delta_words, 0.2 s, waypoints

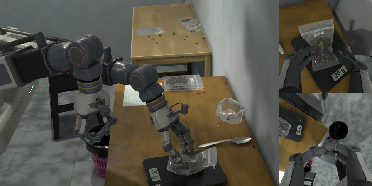R -148 574 924, 0 100 1, -82 1 -57, 0, tips 0 -6 129, 12 3 130, -12 4 130. L 77 695 1022, 41 86 -31, -46 -10 -88, 49, tips 0 34 146, 12 -32 146, -12 -32 147. Camera 766, -3 44 90, 100 7 0

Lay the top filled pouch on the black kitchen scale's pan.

R right 0t500501499i500499499m500500500 L left 8 up 27 away 5 tipaway 0t500500500i500501500
